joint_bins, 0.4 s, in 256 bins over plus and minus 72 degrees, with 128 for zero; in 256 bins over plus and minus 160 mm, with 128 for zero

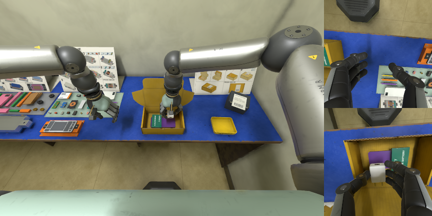R joints 103 15 -111 96 -71 10 80, 512 -45 105, -1 0 -100, -1 100 0, 31, tips 0 -25 144, 23 24 147, 0 24 146, -23 24 146. L joints 116 51 -121 118 -73 9 64, 464 274 140, 0 1 -100, 0 100 1, 50, tips 0 35 144, 23 -33 146, 0 -33 146, -23 -33 146. Torso joints 722. Base. Head 0 52. Camera 130 1 641, 61 0 -79, 0 -100 0

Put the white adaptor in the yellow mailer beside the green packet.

119 125 121 123 136 121 126 34 128 128 128 128 128 128 128 128 128 128 128 128 128 128 128 128 128 128 128 101 128 128 128 128 128 128 128 128 128 128 128 128 127 128 128 128 128 128
